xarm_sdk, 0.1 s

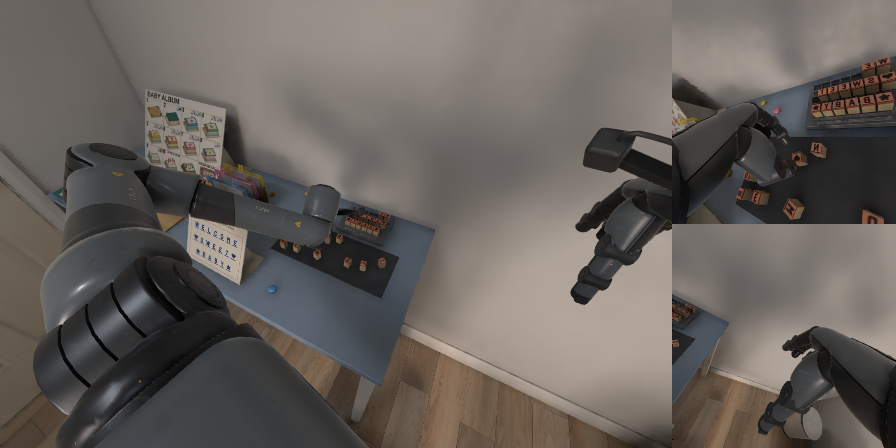R 441 -53 382, 0 0 -100, 100 0 0, 96, tips 17 -13 122, 29 106 123, 6 107 125, -18 107 121. L 491 417 60, 0 0 -100, -64 -76 0, 12, tips 16 -27 123, 25 -66 125, 6 -44 75, -13 -40 67. Camera 112 53 621, 53 45 -72, 65 -76 0
right.set_servo_cartesian([440.6, -52.5, 381.9, -180.0, 0.0, 90.0])
right.set_gripper_position(850)
right.move_thumb(16.8, -12.7, 121.9)
right.move_index(29.1, 106.0, 123.5)
right.move_middle(5.6, 107.0, 124.6)
right.move_ring(-18.0, 106.8, 121.1)
left.set_servo_cartesian([490.6, 417.1, 59.8, 179.9, -0.1, -40.1])
left.set_gripper_position(102)
left.move_thumb(16.4, -26.8, 123.2)
left.move_index(25.2, -65.9, 124.6)
left.move_middle(5.6, -43.7, 75.0)
left.move_ring(-13.1, -40.2, 66.7)

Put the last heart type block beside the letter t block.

right.set_servo_cartesian([440.5, -52.7, 382.0, -180.0, 0.0, 90.0])
left.set_servo_cartesian([490.7, 417.2, 57.6, 179.8, 0.1, -40.1])
left.set_gripper_position(103)
left.move_thumb(16.5, -26.5, 123.2)
left.move_index(25.0, -66.0, 124.5)
left.move_middle(5.6, -43.7, 75.1)
left.move_ring(-13.1, -40.2, 66.8)
